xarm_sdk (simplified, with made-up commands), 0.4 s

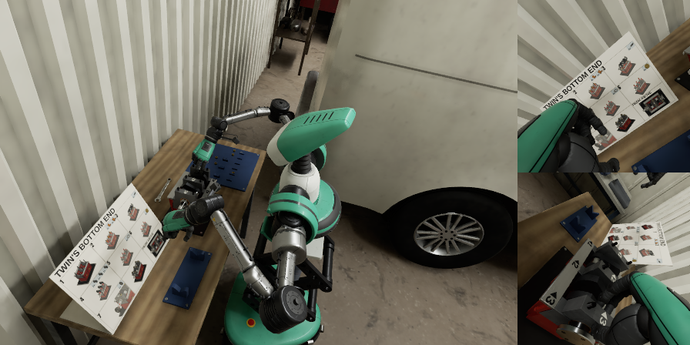R 479 -117 178, 26 0 -97, 3 100 1, 16, tips 15 31 125, 24 62 125, 6 63 125, -10 42 56, -22 42 51. L 380 339 282, 0 1 -100, -100 1 0, 22, tips 15 -21 124, 15 -73 125, 6 -43 74, -10 -40 66, -21 -39 60. Base. Camera 95 935 1112, 9 -77 -63, -96 -23 14
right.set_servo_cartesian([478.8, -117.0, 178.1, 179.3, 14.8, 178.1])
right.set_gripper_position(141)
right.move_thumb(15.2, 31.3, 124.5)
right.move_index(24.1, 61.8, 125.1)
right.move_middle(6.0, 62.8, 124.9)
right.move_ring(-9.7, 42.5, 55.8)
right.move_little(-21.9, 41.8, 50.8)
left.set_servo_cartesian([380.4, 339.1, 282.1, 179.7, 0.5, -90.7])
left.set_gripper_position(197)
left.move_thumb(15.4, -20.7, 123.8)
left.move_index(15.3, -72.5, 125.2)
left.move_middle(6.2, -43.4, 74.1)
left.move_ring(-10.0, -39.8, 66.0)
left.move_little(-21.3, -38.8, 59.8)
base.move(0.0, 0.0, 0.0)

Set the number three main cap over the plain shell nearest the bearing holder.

right.set_servo_cartesian([477.1, -118.5, 173.8, 179.4, 14.8, 178.3])
right.set_gripper_position(13)
right.move_thumb(18.8, 62.5, 110.5)
right.move_index(21.5, 46.6, 119.6)
right.move_middle(6.0, 49.9, 117.9)
right.move_ring(-9.9, 42.3, 55.8)
right.move_little(-21.5, 41.4, 51.6)
left.set_servo_cartesian([380.5, 339.6, 281.9, 179.7, 0.4, -90.7])
left.move_thumb(15.5, -20.7, 123.8)
left.move_index(15.2, -72.9, 125.1)
left.move_middle(6.0, -43.6, 73.4)
left.move_ring(-10.0, -39.7, 66.0)
left.move_little(-21.0, -38.8, 59.9)
base.move(-0.1, 0.2, 0.0)
